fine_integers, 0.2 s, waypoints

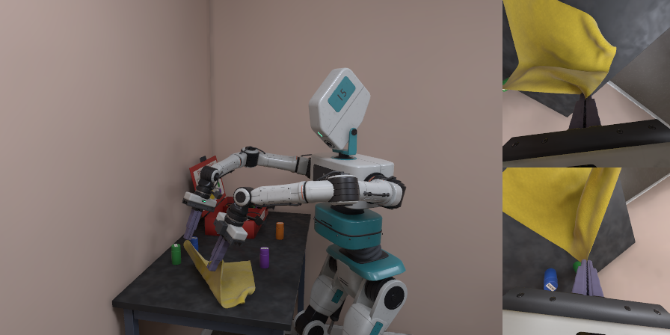R 668 -167 129, 38 10 -92, 88 26 40, 1. L 649 117 128, 39 -16 -91, -15 96 -23, 2. Base. Camera 944 1191 669, -37 -91 -19, -93 37 0
66773,-16675,12907,17052,22848,4632,146,64910,11709,12806,-2710,27308,-2773,201,0,0,0

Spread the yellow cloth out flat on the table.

69997,-16651,9074,16948,22637,4790,44,68210,12152,9088,-2716,27070,-2637,0,0,0,-1
